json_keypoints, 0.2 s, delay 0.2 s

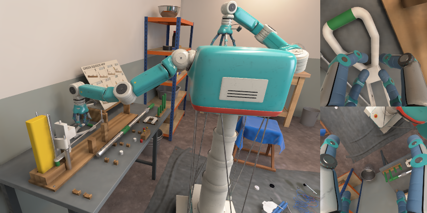R 290 23 515, 0 0 -100, 0 100 0, 126, tips 0 -73 123, 72 0 123, 0 72 123, -72 0 123. L 4 820 69, 2 0 -100, 5 -100 0, 27, tips 0 21 123, 21 0 123, 0 -20 123, -21 0 123. Base. Camera -920 296 584, 93 7 -37, 9 -99 4
{"right": {"points": [290.1, 22.7, 634.8, 289.9, -50.4, 514.8, 289.8, 95.7, 514.8], "thumb": [0.0, -72.6, 123.2], "index": [72.5, 0.0, 123.2], "middle": [0.0, 72.4, 123.3], "ring": [-72.4, 0.0, 123.3]}, "left": {"points": [2.3, 819.8, 189.0, 5.7, 796.0, 69.0, 3.2, 843.4, 69.0], "thumb": [0.0, 20.9, 122.6], "index": [21.1, 0.0, 123.0], "middle": [0.0, -19.9, 122.7], "ring": [-20.6, 0.0, 123.0]}, "base": [0.0, 0.0, 0.000]}

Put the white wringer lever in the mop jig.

{"right": {"points": [290.3, 22.4, 634.1, 290.0, -50.6, 514.1, 289.9, 95.5, 514.1], "index": [72.3, 0.0, 123.3], "middle": [0.0, 72.3, 123.3], "ring": [-72.3, 0.0, 123.3]}, "left": {"points": [1.1, 820.0, 183.4, 4.4, 795.5, 63.4, 1.7, 844.6, 63.4], "thumb": [0.0, 22.9, 122.6], "index": [23.2, 0.0, 123.0], "middle": [0.0, -22.5, 122.7], "ring": [-22.6, 0.0, 123.0]}, "base": [0.0, -0.1, 0.000]}
